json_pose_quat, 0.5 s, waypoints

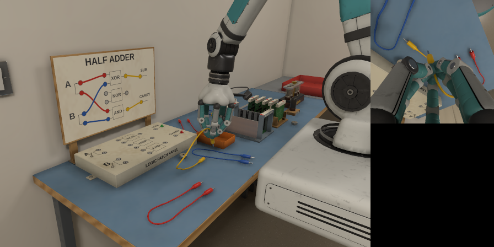R 427 -81 122, 1 11 -99, 4 99 11, 1, tips 0 -3 141, 8 1 145, 6 10 148, -6 10 148, -8 0 145. Base. Camera 24 591 440, 56 -75 -35, -80 -61 1
{"arm": {"position": [0.427, -0.081, 0.122], "rotation": [0.003, 0.022, 0.998, 0.055], "gripper": 0.001, "thumb": [0.000, -0.003, 0.141], "index": [0.008, 0.001, 0.145], "middle": [0.006, 0.010, 0.148], "ring": [-0.006, 0.010, 0.148], "little": [-0.008, 0.000, 0.145]}, "base": [0.000, 0.000, 0.000]}

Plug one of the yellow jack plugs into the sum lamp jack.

{"arm": {"position": [0.462, -0.086, 0.320], "rotation": [0.067, 0.040, 0.997, -0.008], "gripper": 0.000, "thumb": [0.000, 0.009, 0.131], "index": [-0.001, 0.001, 0.140], "middle": [0.000, -0.001, 0.141], "ring": [0.000, -0.001, 0.142], "little": [0.000, 0.001, 0.140]}}
